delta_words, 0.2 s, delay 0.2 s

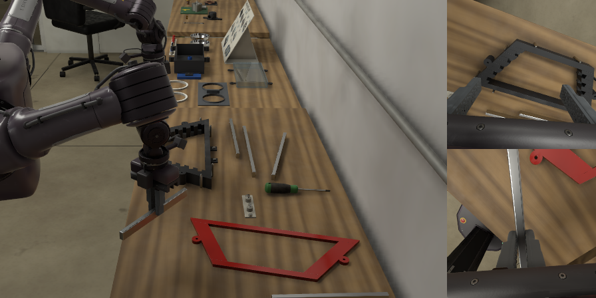R -146 697 1064, 0 100 0, 83 0 -56, 11. L -188 595 1524, 8 100 0, -28 2 96, 110. Base. Camera 845, 1 45 89, 100 -2 0

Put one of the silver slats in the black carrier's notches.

R left 1 up 1 tipaway 0 close 11 L left 2 up 1 tipaway 0 B571581607
